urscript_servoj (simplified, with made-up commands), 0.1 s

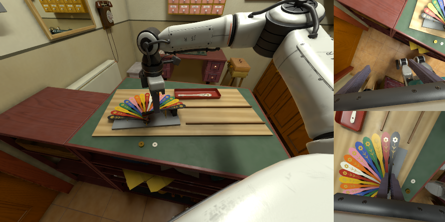R joints 113 28 -111 89 -70 82 -27, 498 -141 89, 0 0 -100, -99 15 0, 8. L joints -17 133 41 98 -46 99 -147, 382 308 291, 0 0 -100, 0 -100 0, 128. Torso joints 318. Base. Head -24 44. Camera 145 -33 431, 66 -29 -69, -41 -91 0
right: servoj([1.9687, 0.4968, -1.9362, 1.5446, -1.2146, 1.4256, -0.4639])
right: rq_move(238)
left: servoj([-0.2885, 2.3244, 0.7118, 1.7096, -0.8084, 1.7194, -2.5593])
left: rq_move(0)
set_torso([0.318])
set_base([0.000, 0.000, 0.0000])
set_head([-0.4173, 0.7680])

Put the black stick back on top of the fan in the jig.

right: servoj([1.9588, 0.4976, -1.9400, 1.5460, -1.2234, 1.4148, -0.4632])
right: rq_move(254)
set_base([0.000, 0.000, 0.0002])
set_head([-0.4148, 0.7671])
